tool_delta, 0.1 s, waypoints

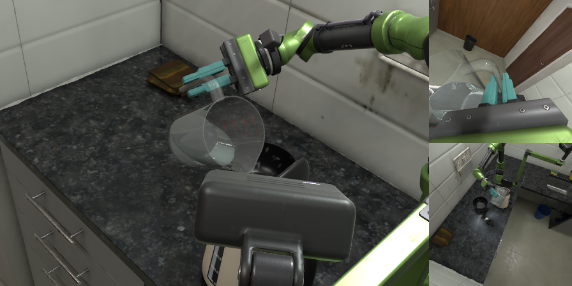R -3 504 753, -90 27 -33, -42 -71 57, 13. Camera 830, 4 64 77, 100 -7 0

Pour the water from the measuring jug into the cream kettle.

R507501497498500496487
